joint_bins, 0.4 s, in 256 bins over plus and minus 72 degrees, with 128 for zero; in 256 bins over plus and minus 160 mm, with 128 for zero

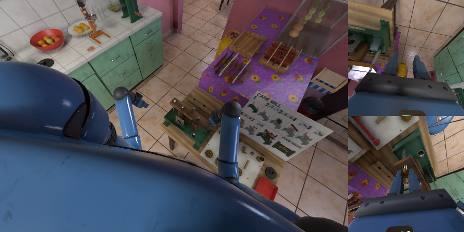R joints -20 7 113 7 -111 -32, 455 -50 1045, 11 16 -98, -82 57 0, 18. L joints 40 -3 116 21 -97 -49, 421 395 1014, 41 -11 -90, 26 97 0, 41. Torso joints 825. Base. Camera 87 25 1731, 41 19 -89, 41 -91 0

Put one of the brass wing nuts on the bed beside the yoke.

128 127 127 128 131 128 0 128 128 128 128 128 128 111 128 128 128 128
